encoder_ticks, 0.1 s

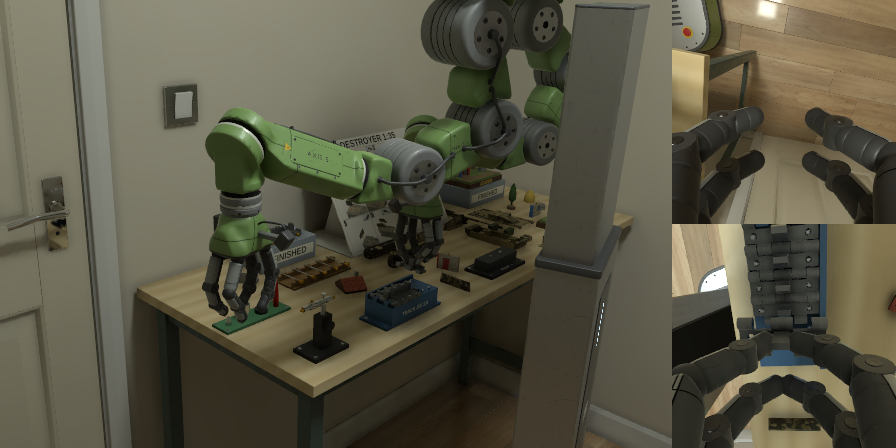R joints -58 -53 66 89 141 125 -147, 198 29 114, -5 7 -100, 95 -31 -7, 6, tips 18 -13 146, 18 10 146, -18 4 146, -18 -6 146. L joints 60 -20 76 55 57 -144 -98, 282 544 191, 0 0 -100, 10 100 0, 29, tips 18 22 146, 18 -23 147, -18 -22 146, -18 22 146. Torso joints 804. Base. Camera -281 1338 658, 43 -84 -33, -88 -47 3
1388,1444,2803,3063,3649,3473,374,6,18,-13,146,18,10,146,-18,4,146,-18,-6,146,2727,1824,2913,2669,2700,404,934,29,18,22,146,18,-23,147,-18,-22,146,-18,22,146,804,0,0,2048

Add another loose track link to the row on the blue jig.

1391,1441,2775,3064,3669,3439,365,0,18,3,138,18,-13,134,-18,-21,132,-18,17,133,2727,1824,2912,2669,2700,405,933,29,18,21,146,18,-22,147,-18,-22,146,-18,22,146,804,0,0,2048
